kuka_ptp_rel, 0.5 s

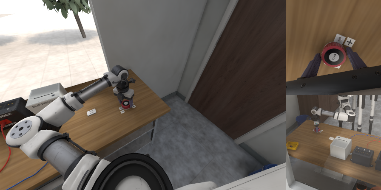R joints -58 91 80 118 -95 -98 156, 665 -5 26, 0 0 -100, -60 -80 0, 67. Torso joints 554. Base. Camera 249 -19 498, 69 -17 -70, -23 -97 0

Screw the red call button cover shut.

PTP_REL {A1 -0.49, A2 2.21, A3 1.05, A4 0.14, A5 -1.36, A6 2.02, A7 -52.91}
SET_torso({t1 -1.8})
